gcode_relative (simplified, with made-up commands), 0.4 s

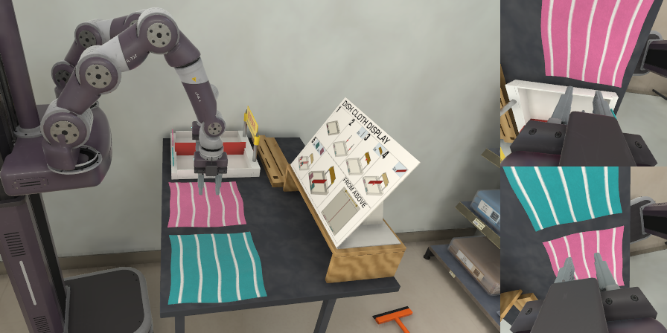R 417 -220 130, -1 1 -100, -98 20 1, 40. L 457 -21 132, 0 0 -100, -98 21 0, 40. Base. Camera 164 -1082 767, 35 78 -52, 93 -35 9

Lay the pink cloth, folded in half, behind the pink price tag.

T1 G91 G1 X1.3 Y-0.5 Z-63.6 A0.0 B0.2 C0.7 S39.9
T2 G91 G1 X-0.6 Y-2.2 Z-63.8 A0.0 B0.1 C0.5 S39.9
